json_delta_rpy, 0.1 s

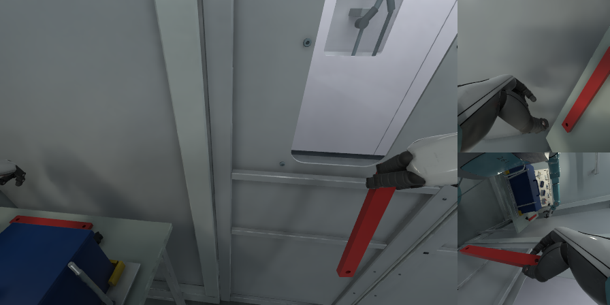R 406 -232 1069, 54 0 -84, 0 100 0, 11, tips 16 30 124, 16 67 125, 6 45 62. L 579 612 871, 11 39 -91, -97 24 -1, 29, tips 16 -16 125, 15 -77 125, 6 -43 74. Base. Head 0 36. Camera 200 0 1274, 81 0 -59, 0 -100 0

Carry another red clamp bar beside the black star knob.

{"right": {"grip": 0.00}, "left": {"position": {"x": 1.5, "y": 8.2, "z": -17.0}, "rotation": {"roll": 1.0, "pitch": -0.3, "yaw": 2.0}}}
